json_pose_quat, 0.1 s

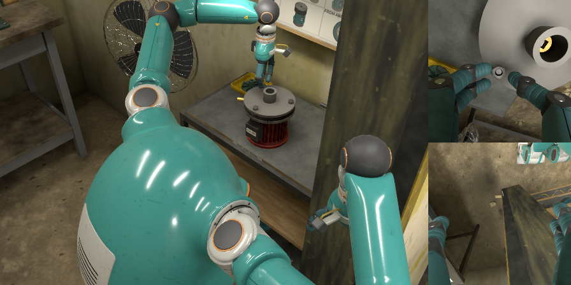R 182 -344 301, 0 0 -100, 0 100 0, 126, tips 0 -75 146, 12 74 147, -12 74 147. L 496 319 191, -1 0 -100, -82 -57 1, 21, tips 0 19 146, 12 -18 147, -12 -19 147. Base. Camera -272 -660 1024, 38 64 -66, 85 -53 -3
{"right": {"position": [0.182, -0.344, 0.301], "rotation": [0.000, 0.000, 1.000, 0.000], "gripper": 0.126, "thumb": [0.000, -0.075, 0.146], "index": [0.012, 0.074, 0.147], "middle": [-0.012, 0.074, 0.147]}, "left": {"position": [0.496, 0.319, 0.191], "rotation": [0.001, 0.886, -0.464, -0.004], "gripper": 0.021, "thumb": [0.000, 0.019, 0.146], "index": [0.012, -0.018, 0.147], "middle": [-0.012, -0.019, 0.147]}, "base": [0.000, 0.000, 0.000]}

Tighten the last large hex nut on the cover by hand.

{"left": {"position": [0.497, 0.319, 0.191], "rotation": [-0.003, 0.971, -0.240, -0.004], "middle": [-0.012, -0.019, 0.146]}}
